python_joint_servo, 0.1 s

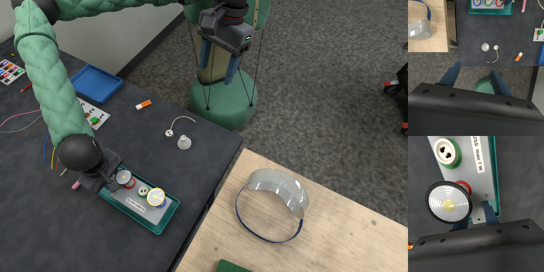R joints -33 104 23 90 102 -77 -31, 683 -755 52, 3 2 -100, 59 -80 0, 31. L joints 112 -5 -82 80 -76 84 -159, 646 -395 336, 10 -24 -97, -92 -39 0, 68. Torso joints 486. Camera 1004 -575 725, -46 18 -87, 41 91 -2
right.servo_j([-0.576, 1.807, 0.404, 1.576, 1.785, -1.353, -0.539])
right.gripper.move(0.031)
left.servo_j([1.947, -0.095, -1.437, 1.397, -1.318, 1.470, -2.768])
left.gripper.move(0.068)
torso.move(0.486)

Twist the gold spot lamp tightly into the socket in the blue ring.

right.servo_j([-0.575, 1.796, 0.405, 1.580, 1.780, -1.337, -0.541])
right.gripper.move(0.000)
